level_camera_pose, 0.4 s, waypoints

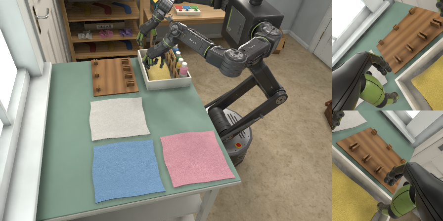R -49 738 1264, 3 100 0, -91 3 -41, 47, tips 15 16 124, 23 77 126, 6 78 125, -10 40 66, -22 39 60. L -3 736 1060, 3 100 0, 100 -3 8, 47, tips 15 -16 125, 24 -77 125, 7 -78 126, -10 -41 66, -21 -39 60. Base. Camera 1682, 5 70 71, 100 -7 0
R488685566503600500409503459047t500500500i500500500m500500500r500500500l500500500 L499684515503600500600497508047t500500500i500500500m500500500r500500500l500500500 B500500500

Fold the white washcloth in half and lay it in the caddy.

R488685566503600501409503459047 Li500501500m500501500l501500500 B515595499
